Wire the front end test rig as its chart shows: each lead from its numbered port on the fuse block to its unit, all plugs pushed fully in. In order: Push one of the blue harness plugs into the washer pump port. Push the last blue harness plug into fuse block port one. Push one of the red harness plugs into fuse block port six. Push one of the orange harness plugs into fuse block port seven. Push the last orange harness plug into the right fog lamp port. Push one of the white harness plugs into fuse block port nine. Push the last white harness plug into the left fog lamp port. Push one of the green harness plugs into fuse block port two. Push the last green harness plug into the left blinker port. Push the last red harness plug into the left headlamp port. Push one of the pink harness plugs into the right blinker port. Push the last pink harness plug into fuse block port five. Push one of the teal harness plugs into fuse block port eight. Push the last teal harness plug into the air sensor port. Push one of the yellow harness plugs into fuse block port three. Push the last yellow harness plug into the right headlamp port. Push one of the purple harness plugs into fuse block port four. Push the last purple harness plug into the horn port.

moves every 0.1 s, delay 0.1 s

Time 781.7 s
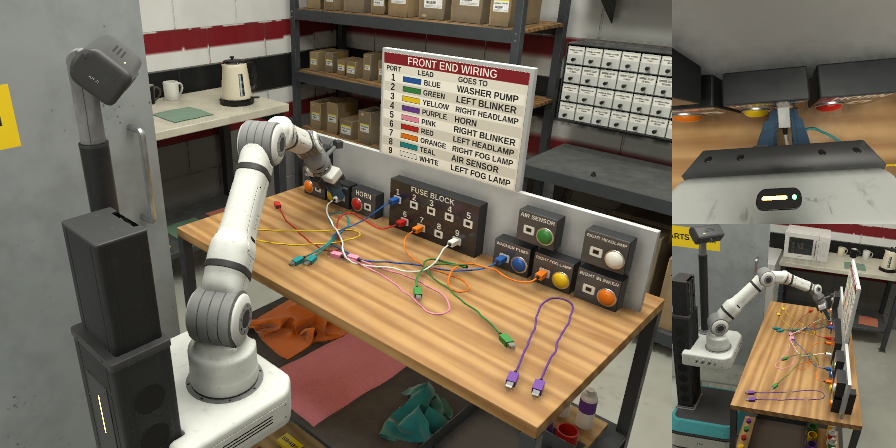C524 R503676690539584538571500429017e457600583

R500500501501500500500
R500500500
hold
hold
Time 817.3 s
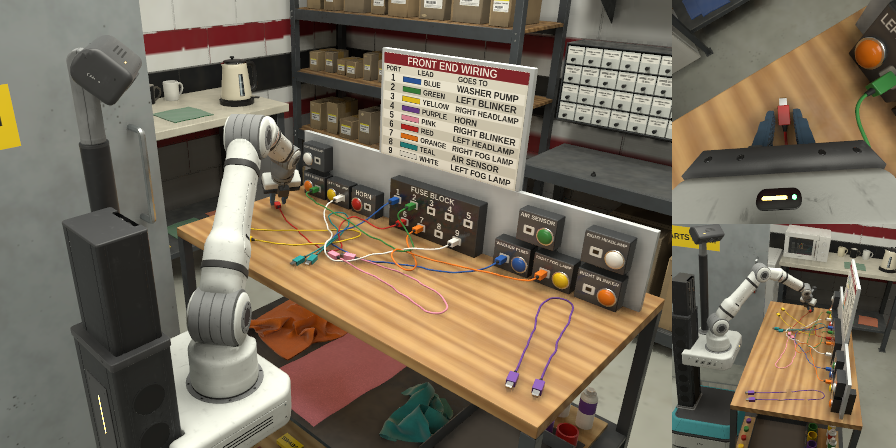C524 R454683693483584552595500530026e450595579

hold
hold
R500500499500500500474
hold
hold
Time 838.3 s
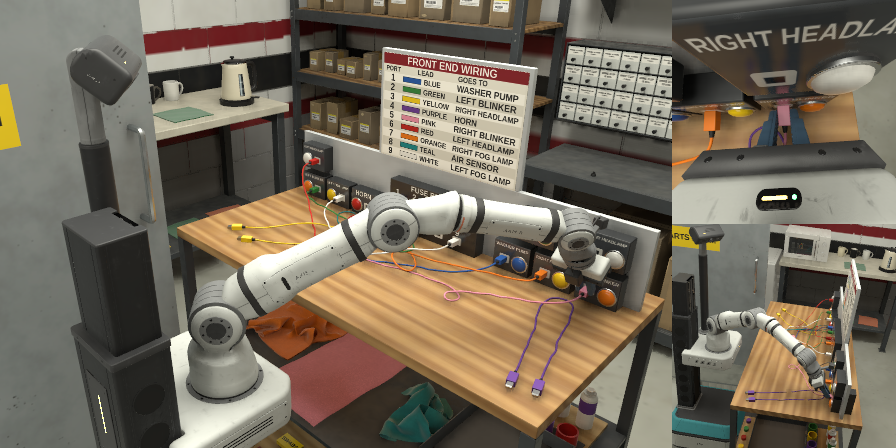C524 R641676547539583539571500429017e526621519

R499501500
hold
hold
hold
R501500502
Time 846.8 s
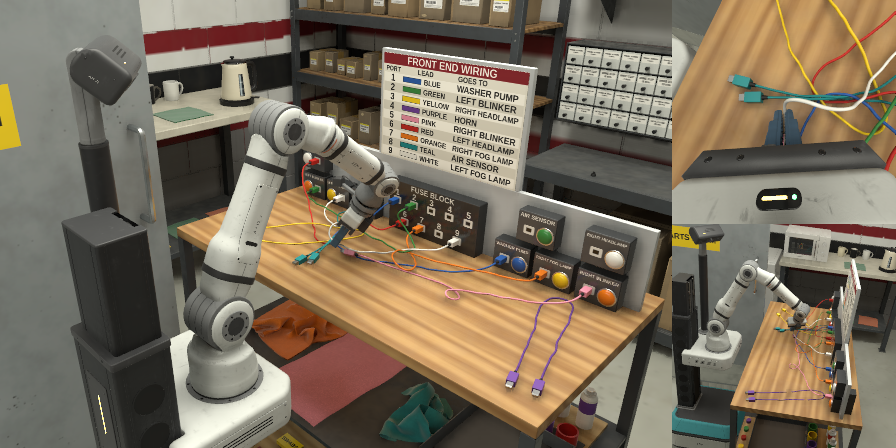C524 R499678612450584520536499593003e471581545

R510508530500510500500
R506509519500507500525
R503506510
hold
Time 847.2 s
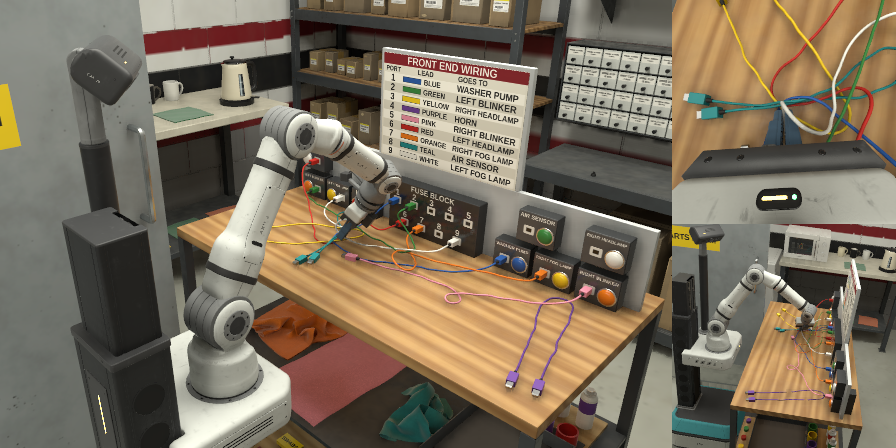C524 R503681626453584527549500587003e475586552

hold
hold
hold
hold
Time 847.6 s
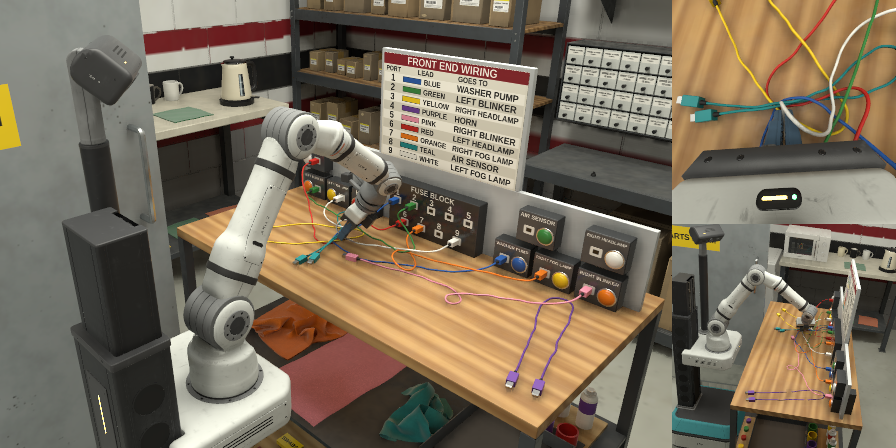C524 R503681627453584527550499587005e475586553

hold
hold
hold
R501499499
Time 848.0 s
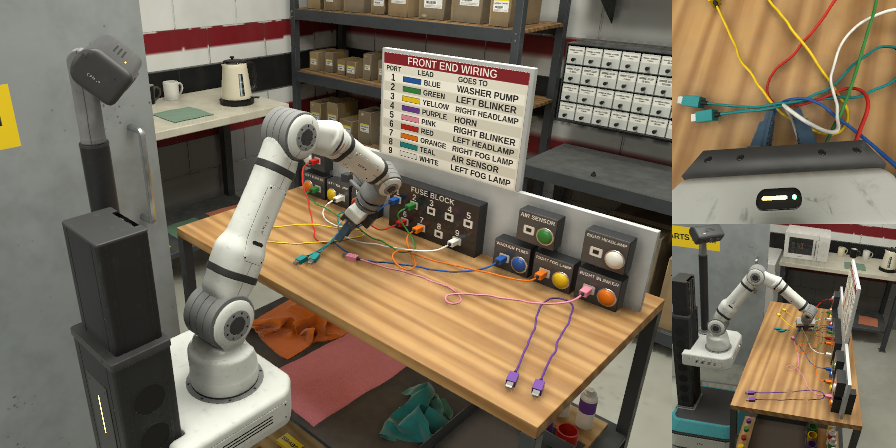C524 R503681627453584528550499587028e475586553

R504492496
R508484491
R511482482500499499500
R512487475500497500500
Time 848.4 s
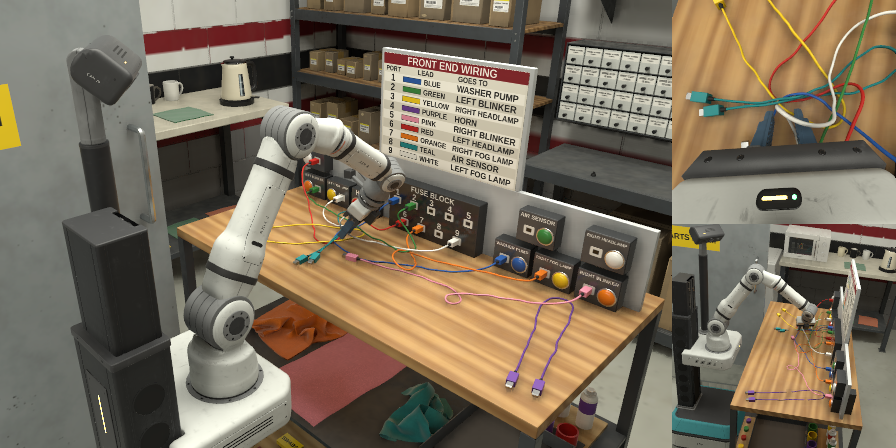C524 R505677624453584528550499587028e475585551

R512494471500496500500
R510500470500496500500
R508502470500496500500
R508503471500496500500
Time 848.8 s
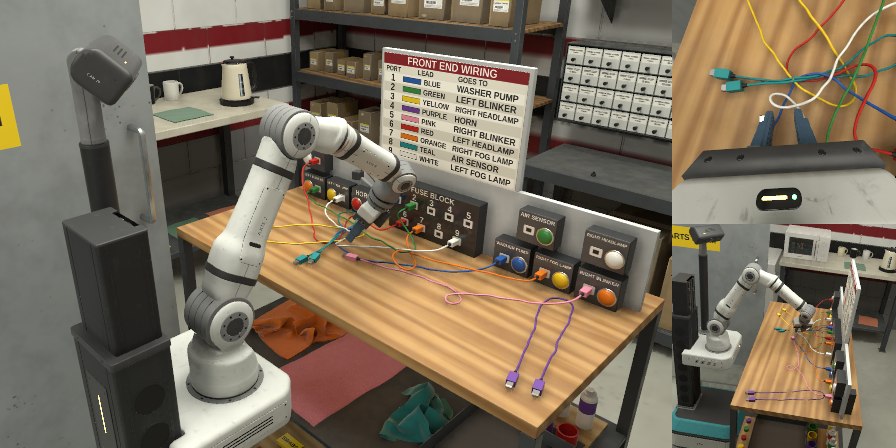C524 R510675612452584525545499589028e476583545

R508502475500496500500
R505502482499497500500
R503501491
hold
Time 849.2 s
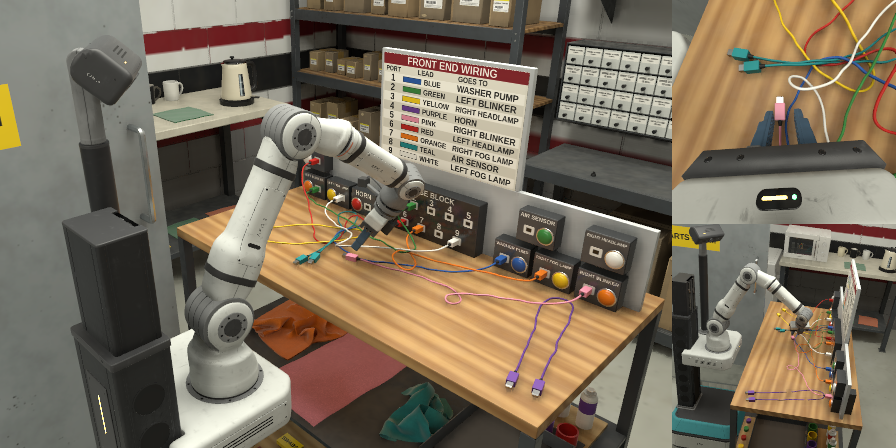C524 R513676603451584523541499591028e477582542

R500500499
hold
R499500500500500500497
R494504502500502500500
R488509503500505500500
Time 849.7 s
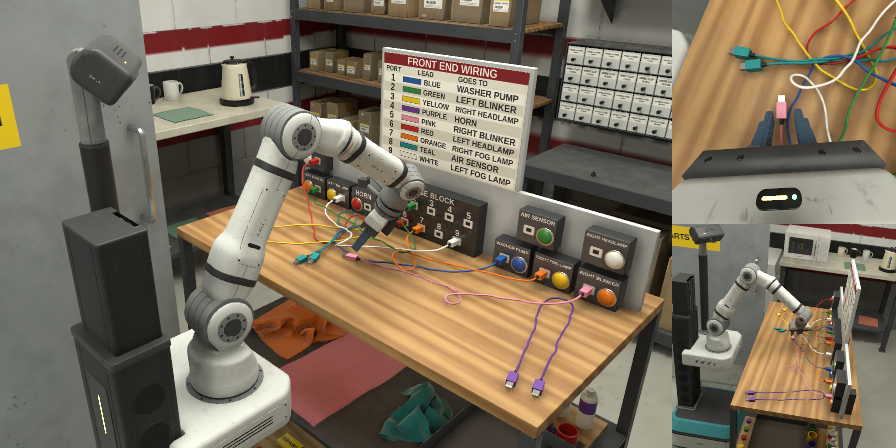C524 R513676602451584523541499591025e477582541

R485513503500505500500
R486515504501504500500
R489514504
R493510504
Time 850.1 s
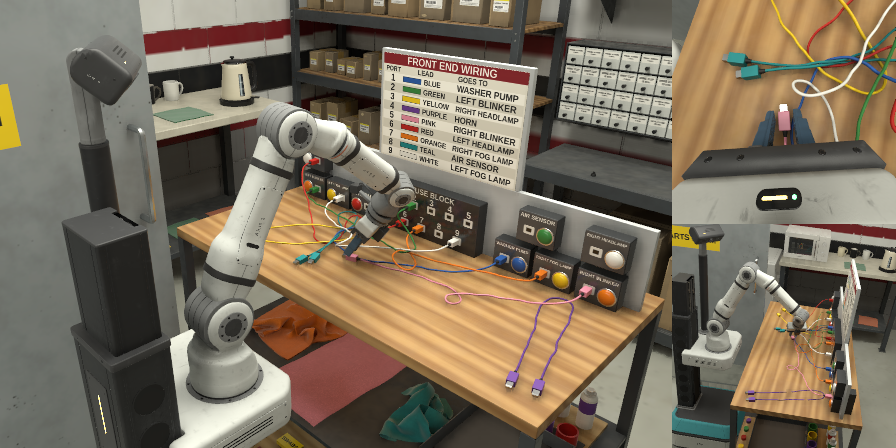C524 R507681604452584526546499589025e475581541

R496505502
hold
hold
R500500500499500500475
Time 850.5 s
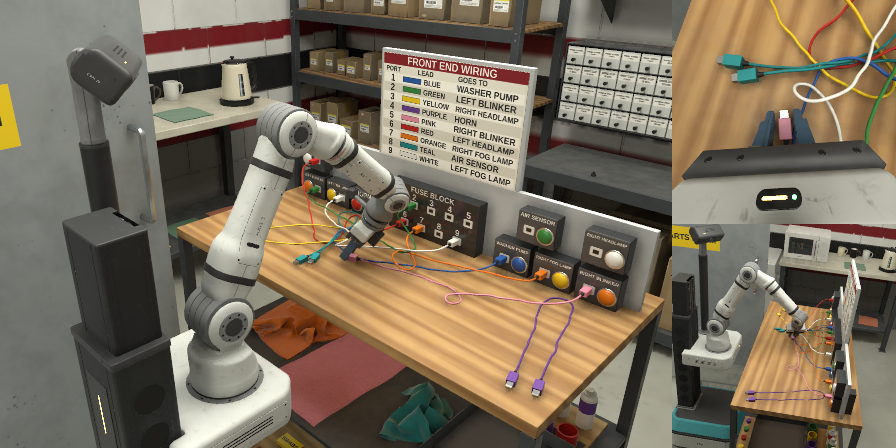C524 R505684605453584527547499588025e474581542

hold
R500501500500500500500
hold
R500500499
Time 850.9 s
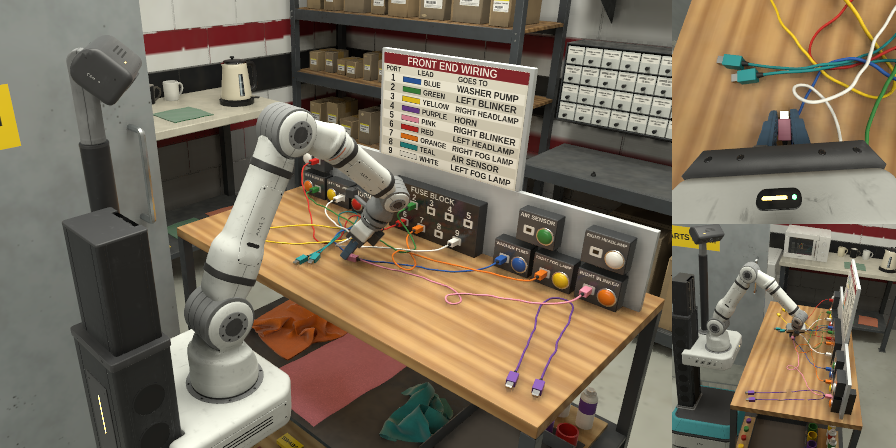C524 R505684605453584526547499588017e474581542

R498498496500497500500
R496496492500494500500
R495498491500494500500
R495502493500496500500
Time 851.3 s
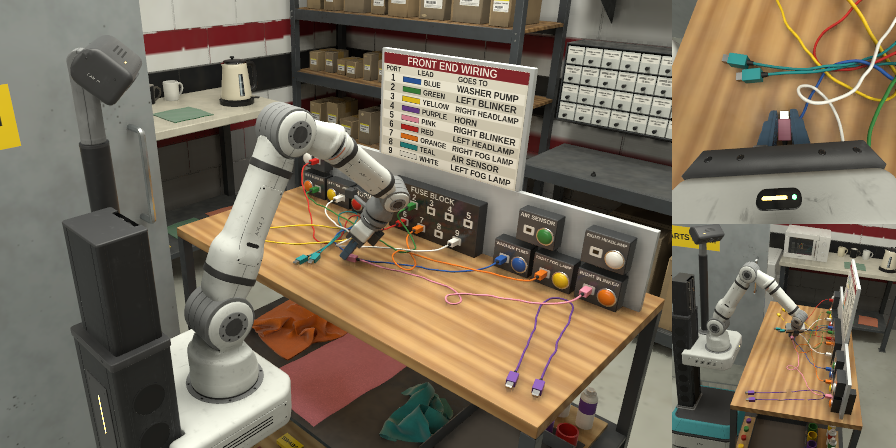C524 R505683603452584524543499590017e474581542

R497503496
hold
hold
hold
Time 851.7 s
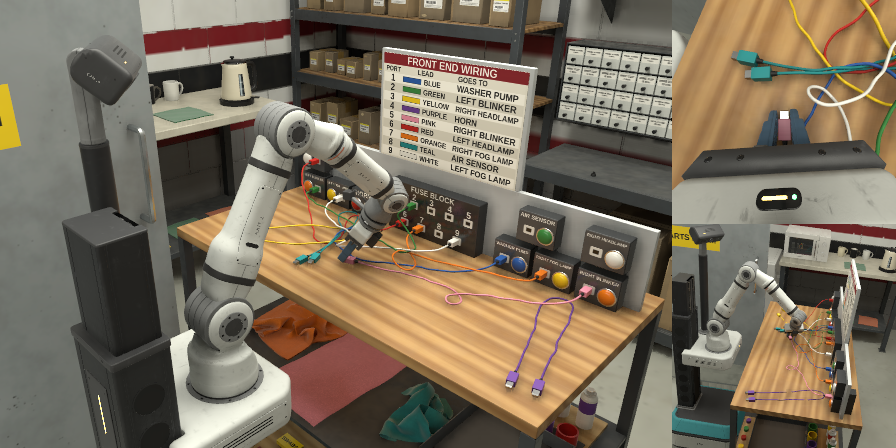C524 R503684601451584523540499592017e474581541

R500500500500500500510
R500500500500500500509
hold
hold
R502497499
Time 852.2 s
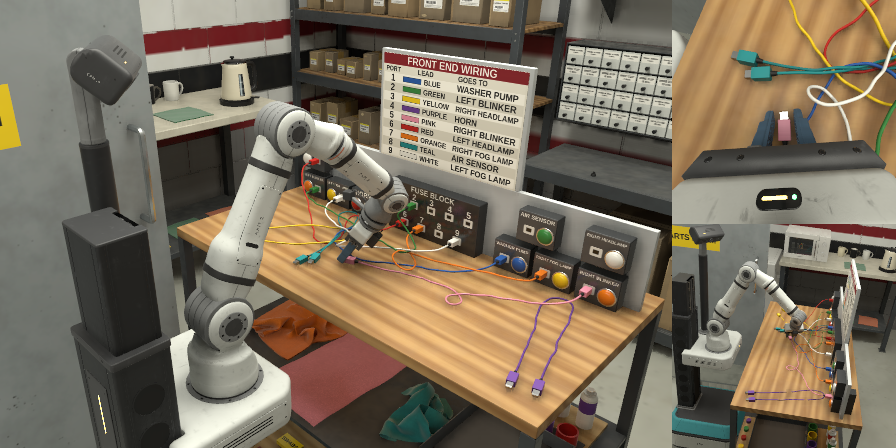C524 R504684601451584523540499592026e474581541

R506492496
R511491494500502500500
R514497493500504500500
R510503495500504500500
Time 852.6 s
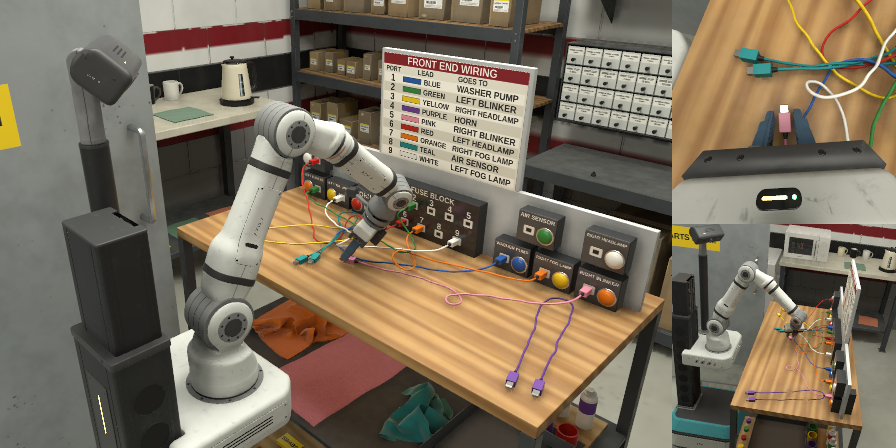C524 R507681599451584524542499591026e474580540

R502507499500503500500
R498507501
hold
hold
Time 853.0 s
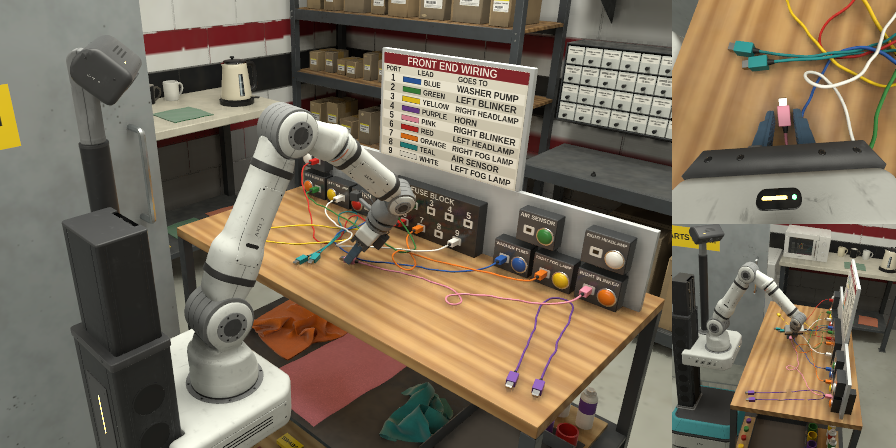C524 R508684599452584525545499589026e475581540

R499499500500500500474
hold
hold
hold
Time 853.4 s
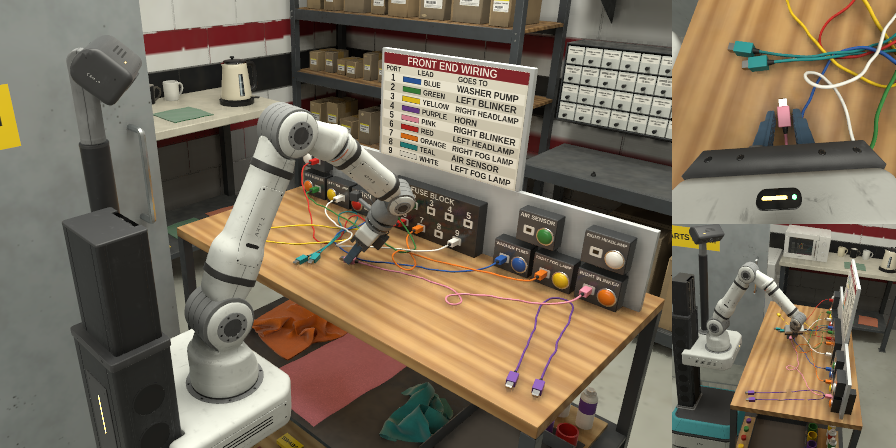C524 R508684599452584525545499589020e475581540

hold
hold
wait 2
R500490497500501500500
R500478493500503500500
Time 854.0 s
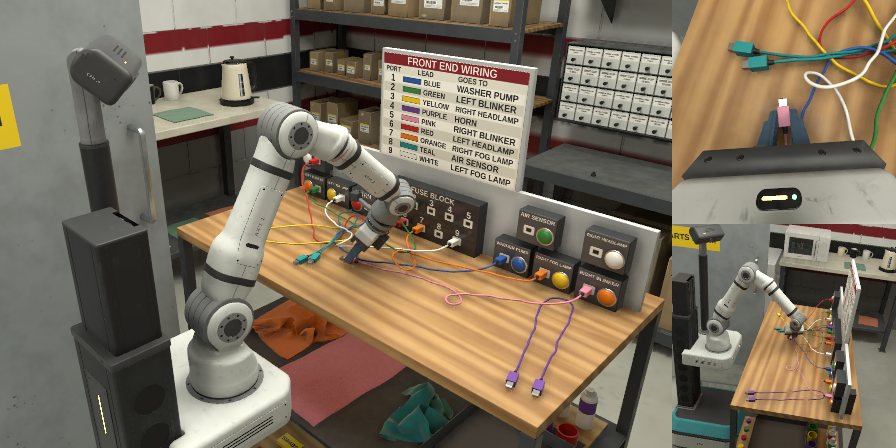C524 R508684599452584525545499589017e475581540

R502465489500507500500
R505461487500510500500
R509469487500514500500
R513482488500517501500
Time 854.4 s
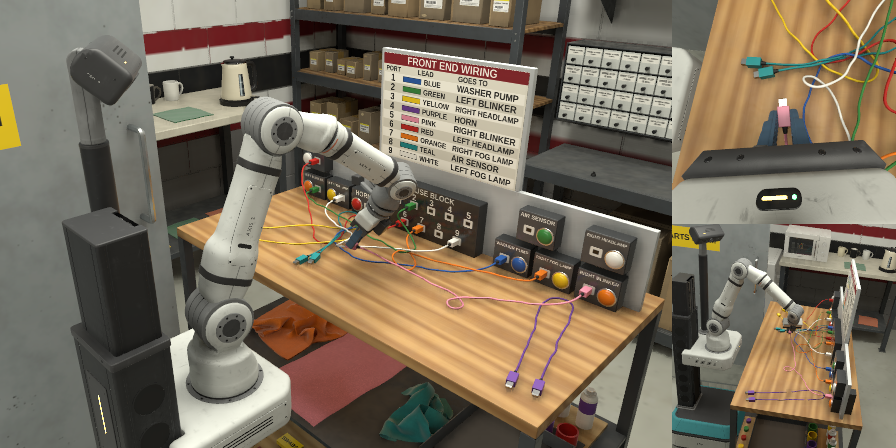C524 R509669594456584531555499583017e468577533

R516489489500518501500
R517491489500518500500
R517491489500519500500
R517492489500519500500
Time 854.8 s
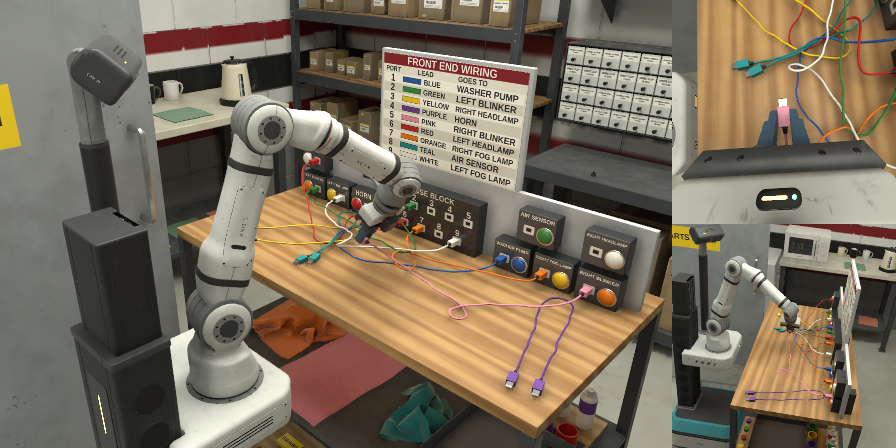C524 R516665590465584542575499566017e464575527

R518492489500519500500
R517491489500519500500
R517491489500519500500
R517492489500518500500
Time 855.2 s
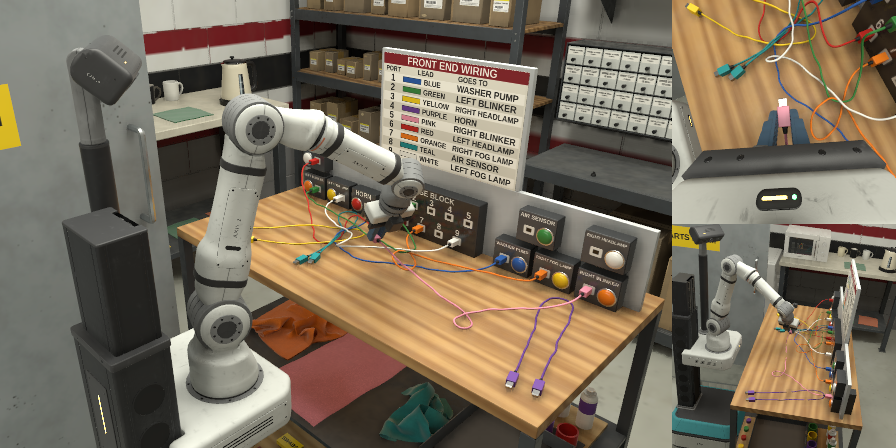C524 R523661585478584550591499542017e460573523

R519492491500519500500
R520493493500519500500
R521494496500519500500
R523496499500519500500
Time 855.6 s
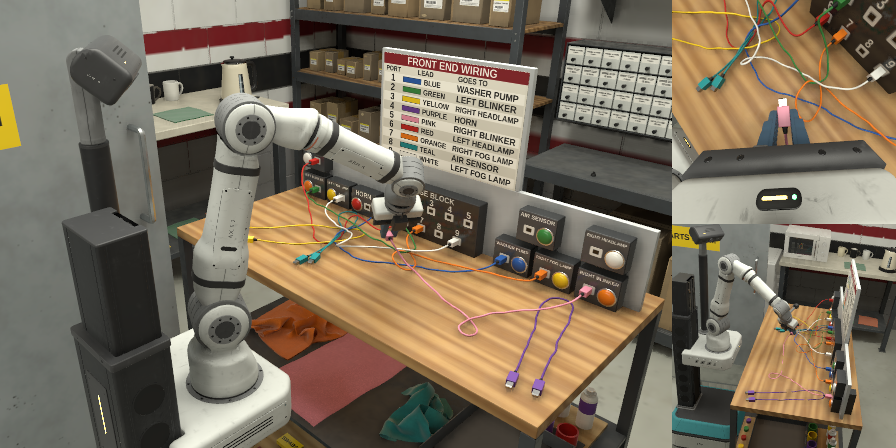C524 R532658582492583554599500515017e457572520

R524496501500519500500
R525497503500519500500
R525497503500518499500
R525498504500518499500
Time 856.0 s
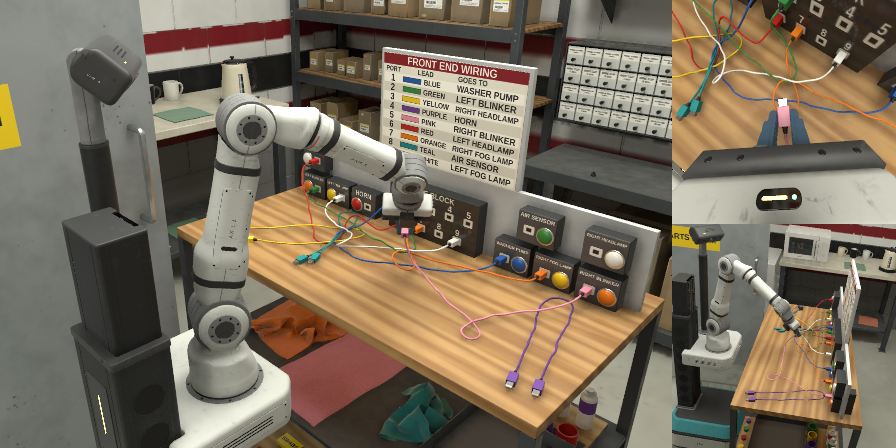C524 R542657583507583555599500487017e458572520

R524497504500519500500
R525497504500519500500
R525499505501519500500
R526502508501518500500
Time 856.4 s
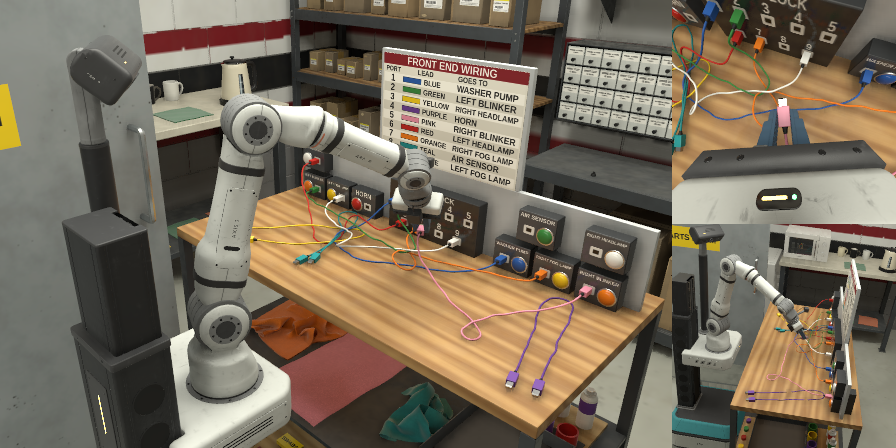C524 R553656584522583551592500461017e460573522

R527505512500518500500
R528507515500517500500
R530509519500516499500
R532511523500513499500
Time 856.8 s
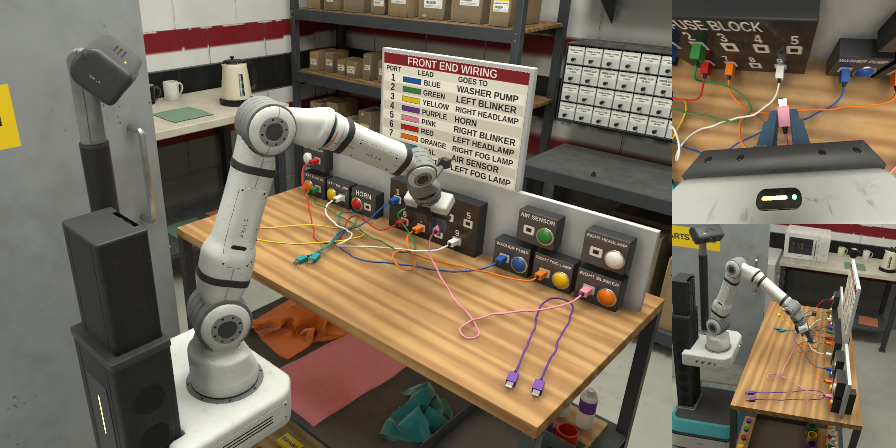C524 R564658590534583544579500439017e466575526

R530512525501509500500
R526511523501506500500
R520507518
R514505513
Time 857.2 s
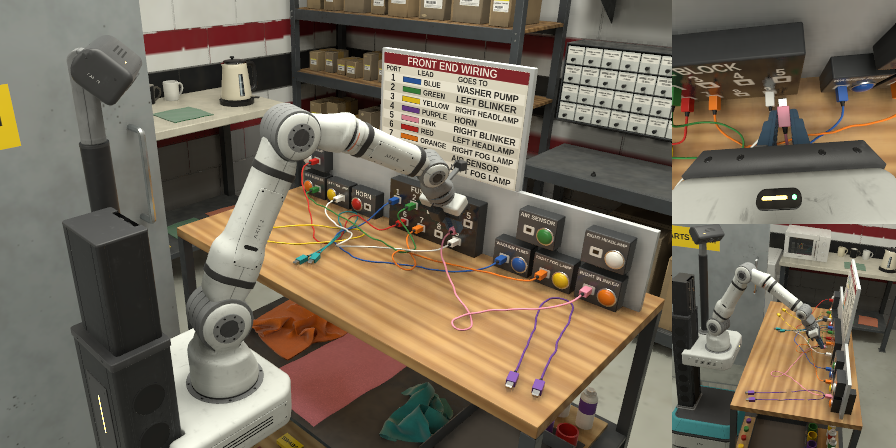C524 R576663600539583540571500430017e477580534

R507503507
hold
hold
hold
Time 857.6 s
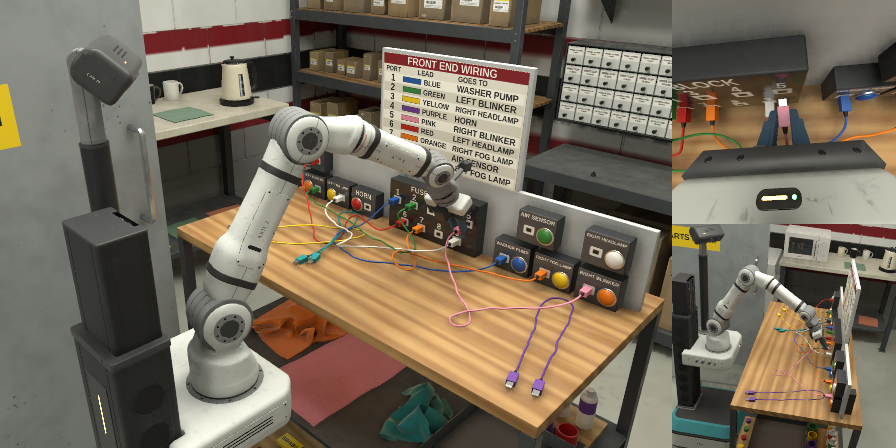C524 R579664603539583540571500430017e481583537

R500499500
R501498501
R503497502
R504497503
R504498504
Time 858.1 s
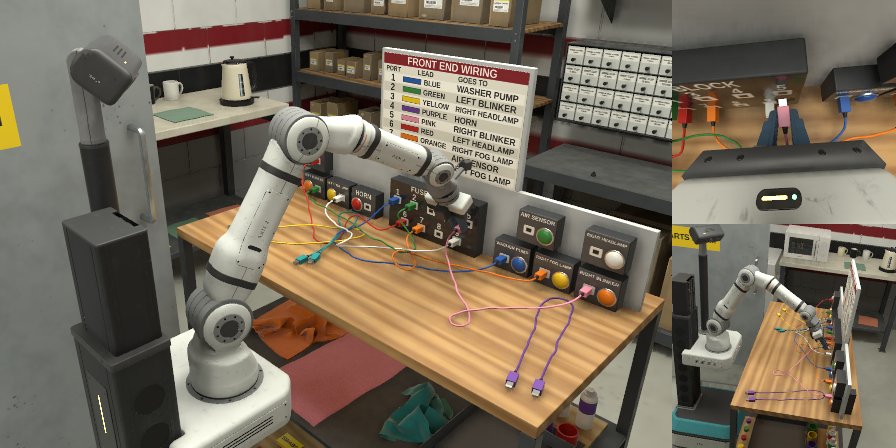C524 R580663603539583540571500430017e481583537

R503499504
R504499504
R504499504
R505499505
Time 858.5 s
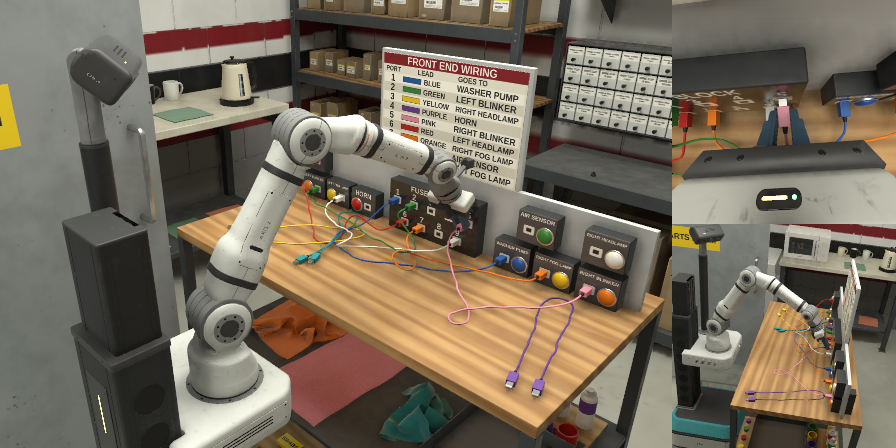C524 R581663605539583539571500430017e482584538

R505499505
R505499506
R506499506
R507500508
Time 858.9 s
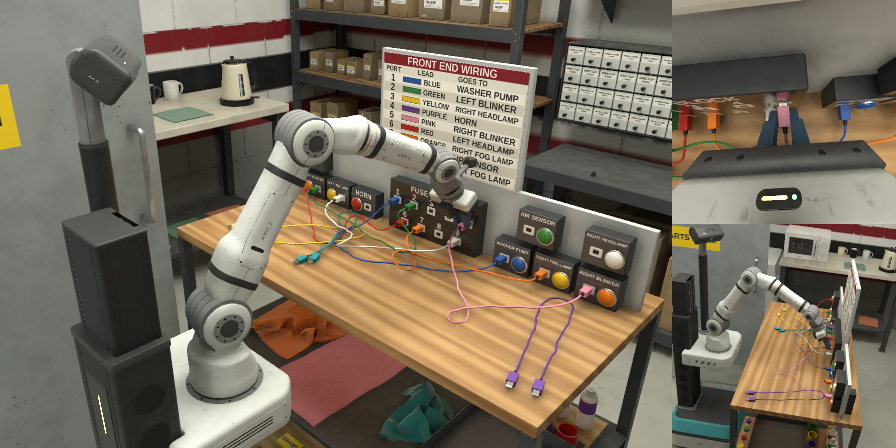C524 R582662606539584539571500429017e484585539

R508500509
R507500508
R500500501501500499500
hold
